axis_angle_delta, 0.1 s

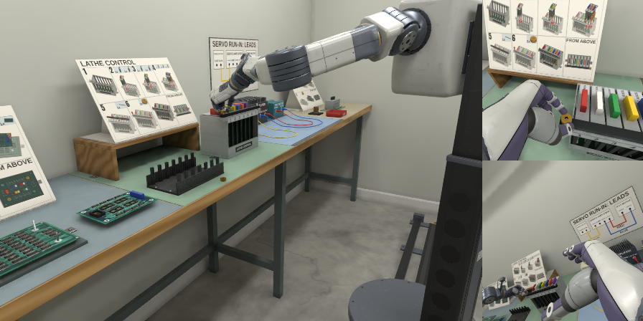R 469 -205 1233, 2 97 -23, 95 5 32, 96, tips 15 -12 123, 21 106 124, 4 106 125, -13 107 122, -28 104 102. L 597 425 1017, 43 -36 -83, -65 -76 0, 7, tips 16 -31 124, 15 -61 126, 6 -44 66, -10 -42 59, -21 -41 53. Base. Camera -468 1159 1216, 76 -58 -29, -61 -79 -1

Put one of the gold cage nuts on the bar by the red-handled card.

right position: 0.1 0.0 0.0; thumb: 0.0 0.0 0.0
left position: 0.1 -0.1 0.0; rotation: 0.61 0.79 0.00 8.7; gripper: 0.0; thumb: 0.0 -0.6 -0.1; index: 0.1 0.5 -0.1; middle: 0.0 0.0 0.0; ring: 0.0 0.0 0.0; little: 0.1 0.0 0.0
base: 0.0 0.0 0.0
